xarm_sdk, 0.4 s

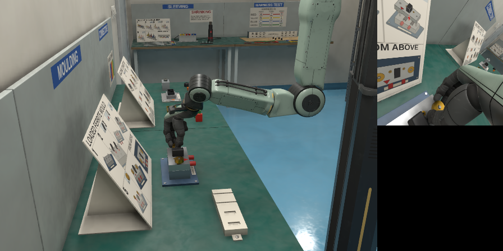R 508 34 82, 1 0 -100, 72 -70 0, 23, tips 27 34 149, 30 74 149, 8 78 150, -13 52 67. Base. Camera 176 1168 597, 23 -91 -35, -97 -24 -1
arm.set_servo_cartesian([507.9, 33.6, 81.6, 179.7, -0.4, 46.0])
arm.set_gripper_position(169)
arm.move_thumb(27.4, 33.8, 148.5)
arm.move_index(30.2, 74.1, 149.3)
arm.move_middle(7.8, 77.6, 149.7)
arm.move_ring(-13.4, 52.1, 67.4)
base.move(0.0, 0.0, 0.0)

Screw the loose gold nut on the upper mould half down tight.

arm.set_servo_cartesian([506.6, 33.1, 80.7, 179.9, -0.2, 46.1])
arm.set_gripper_position(305)
arm.move_thumb(20.4, 25.0, 148.6)
arm.move_index(30.3, 87.2, 149.7)
arm.move_middle(7.8, 85.3, 149.7)
arm.move_ring(-13.3, 48.6, 77.5)
base.move(-0.1, 0.0, 0.0)
